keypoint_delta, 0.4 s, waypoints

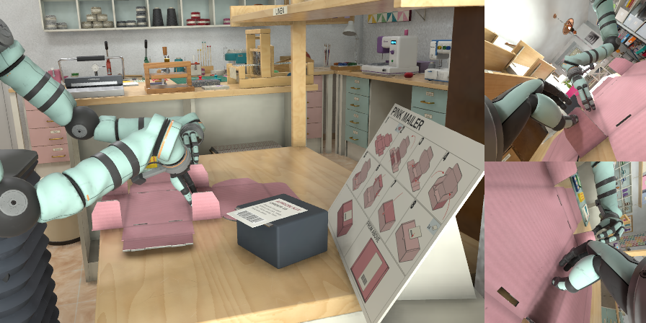R -119 346 966, 37 93 7, -16 -1 99, 22, tips 13 22 104, 18 56 105, 3 57 105. L -132 293 1100, 14 68 -72, -13 73 67, 21, tips 13 -23 104, 18 -56 106, 3 -57 105. Base. Camera 1142, -1 26 97, 100 3 0

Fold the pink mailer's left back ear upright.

R500504500501500493499501502t500500500i501501501m500500499 L502501489501500500500508505t500499500m500500500 B500500500
